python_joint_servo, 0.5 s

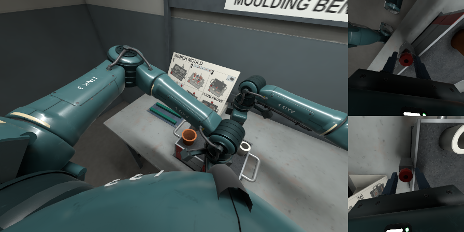R joints 74 25 -82 84 -105 90 151, 507 -102 138, 0 0 -100, -100 7 0, 44. L joints 90 7 -106 115 -97 76 -150, 283 -33 139, 0 1 -100, 98 19 0, 44. Torso joints 435. Base. Camera 104 26 581, 63 22 -74, 33 -95 0
right.servo_j([1.293, 0.441, -1.431, 1.458, -1.825, 1.564, 2.639])
right.gripper.move(0.044)
left.servo_j([1.571, 0.114, -1.852, 2.007, -1.690, 1.322, -2.614])
left.gripper.move(0.044)
torso.move(0.435)
base.move(0.000, 0.000, 0.000)

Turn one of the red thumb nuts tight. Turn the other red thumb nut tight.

right.servo_j([1.329, 0.458, -1.483, 1.472, -1.791, 1.522, 1.717])
left.servo_j([1.524, 0.133, -1.814, 2.004, -1.710, 1.364, -1.698])
